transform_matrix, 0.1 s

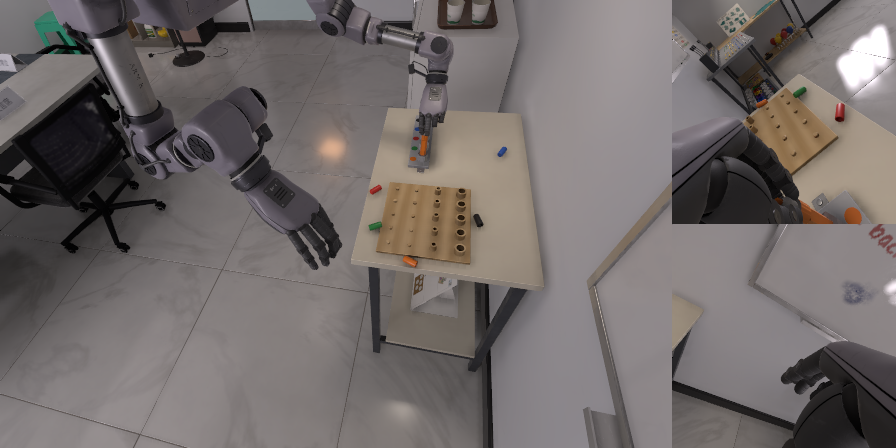R 380 -280 357, 0 0 -100, 100 0 0, 96, tips 15 -12 123, 26 105 124, 5 106 125, -16 106 122, -40 102 103. L 375 371 133, 1 1 -100, -23 97 1, 4, tips 16 -37 124, 21 -56 125, 5 -56 125, -12 -43 56, -28 -40 50. Base. Camera 658 -564 849, -38 51 -77, 87 49 -10
right matrix: 0.002 1.000 0.000 0.380 1.000 -0.002 -0.004 -0.280 -0.004 0.000 -1.000 0.357; gripper: 0.096; thumb: 0.015 -0.012 0.123; index: 0.026 0.105 0.124; middle: 0.005 0.106 0.125; ring: -0.016 0.106 0.122; little: -0.040 0.102 0.103
left matrix: -0.974 -0.226 0.007 0.375 -0.226 0.974 0.009 0.371 -0.009 0.007 -1.000 0.133; gripper: 0.004; thumb: 0.016 -0.037 0.124; index: 0.021 -0.056 0.125; middle: 0.005 -0.056 0.125; ring: -0.012 -0.043 0.056; little: -0.028 -0.040 0.050
base: 0.000 0.000 0.000

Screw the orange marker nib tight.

right matrix: 0.001 1.000 -0.001 0.380 1.000 -0.001 -0.003 -0.280 -0.003 -0.001 -1.000 0.357
left matrix: -0.959 0.283 -0.006 0.375 0.283 0.959 0.007 0.371 0.008 0.005 -1.000 0.132; gripper: 0.000; thumb: 0.015 -0.051 0.119; index: 0.020 -0.050 0.123; middle: 0.005 -0.049 0.122; little: -0.027 -0.039 0.051
